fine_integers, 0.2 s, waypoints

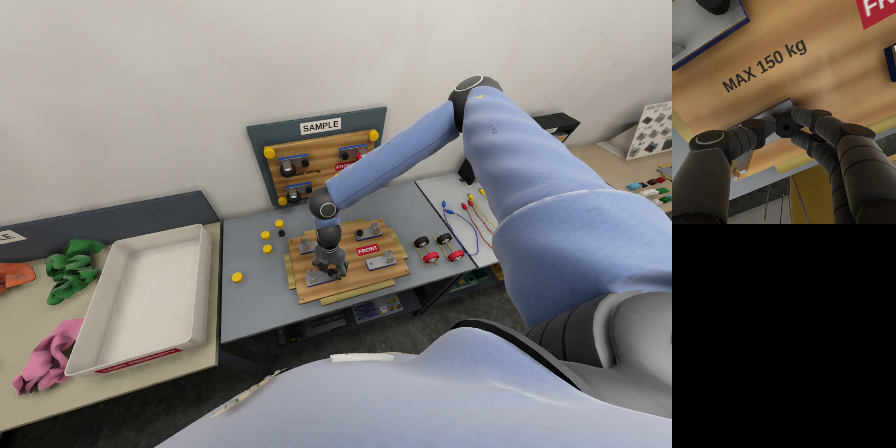R 511 -83 62, 1 0 -100, -47 -88 0, 16, tips 0 -20 176, 15 18 178, -15 19 177. Camera 131 -21 859, 59 -13 -79, -22 -98 0
51053,-8252,6214,30476,-7628,88,1592,0,-1995,17620,1517,1801,17783,-1517,1894,17746

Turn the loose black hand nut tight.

51054,-8331,6202,28156,-13916,142,132,0,-373,16940,1517,519,17294,-1517,701,17349
